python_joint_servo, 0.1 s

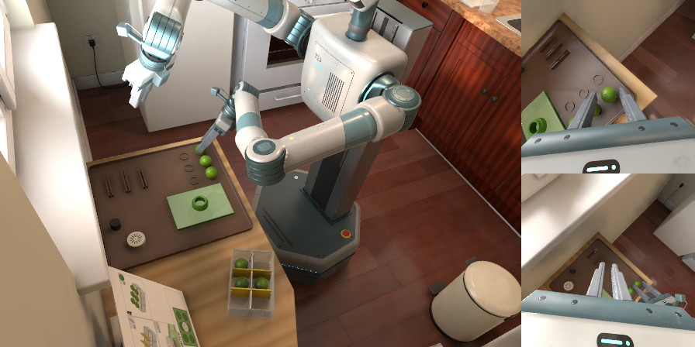R joints 121 10 -109 71 -79 102 117, 707 -121 364, 18 -39 -90, -90 -44 1, 17. L joints 84 -2 -101 116 -133 87 76, 489 -170 50, 49 -22 -85, -67 -72 -20, 53. Torso joints 616. Base. Camera 945 699 1041, -43 -50 -75, -83 55 11
right.servo_j([2.118, 0.171, -1.896, 1.231, -1.386, 1.780, 2.041])
right.gripper.move(0.017)
left.servo_j([1.458, -0.031, -1.767, 2.027, -2.325, 1.515, 1.327])
left.gripper.move(0.053)
torso.move(0.616)
base.move(0.000, 0.000, 0.000)

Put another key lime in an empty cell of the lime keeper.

right.servo_j([2.118, 0.172, -1.896, 1.232, -1.386, 1.780, 2.042])
left.servo_j([1.443, -0.033, -1.784, 2.001, -2.345, 1.493, 1.317])
